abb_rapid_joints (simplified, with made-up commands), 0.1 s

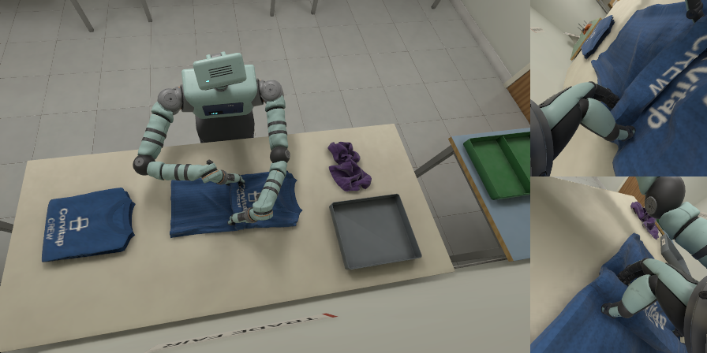R joints 84 47 -59 109 108 -73 6, 475 6 15, 0 0 -100, 0 100 0, 40, tips 12 12 104, 18 65 105, 3 64 105. L joints 88 19 -27 47 108 -103 -26, 661 7 15, 0 -1 -100, 1 100 -1, 40, tips 13 -13 104, 18 -65 105, 4 -65 105. Torso joints 115. Base. Camera 957 3 1202, -38 12 -92, 16 99 6
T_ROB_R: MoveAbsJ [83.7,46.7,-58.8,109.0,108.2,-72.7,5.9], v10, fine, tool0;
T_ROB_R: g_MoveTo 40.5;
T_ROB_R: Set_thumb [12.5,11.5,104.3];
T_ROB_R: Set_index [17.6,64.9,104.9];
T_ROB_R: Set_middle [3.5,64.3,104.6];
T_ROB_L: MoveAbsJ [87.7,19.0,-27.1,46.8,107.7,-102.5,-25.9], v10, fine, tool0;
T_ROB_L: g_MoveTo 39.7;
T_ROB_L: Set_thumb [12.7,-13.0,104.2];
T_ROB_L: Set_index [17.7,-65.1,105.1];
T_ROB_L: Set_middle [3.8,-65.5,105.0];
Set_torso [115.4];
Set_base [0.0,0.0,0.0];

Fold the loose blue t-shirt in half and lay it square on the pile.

T_ROB_R: MoveAbsJ [83.8,46.3,-59.0,108.6,108.0,-72.7,5.8], v30, fine, tool0;
T_ROB_R: g_MoveTo 0.0;
T_ROB_R: Set_thumb [16.0,47.6,93.2];
T_ROB_R: Set_index [17.1,42.9,99.4];
T_ROB_R: Set_middle [3.5,53.2,102.0];
T_ROB_L: MoveAbsJ [87.4,19.2,-27.2,47.0,107.6,-102.8,-25.8], v40, fine, tool0;
T_ROB_L: g_MoveTo 0.0;
T_ROB_L: Set_thumb [15.8,-47.4,93.1];
T_ROB_L: Set_index [16.7,-42.8,98.9];
T_ROB_L: Set_middle [3.7,-53.0,101.3];
Set_base [-0.1,0.0,0.0];
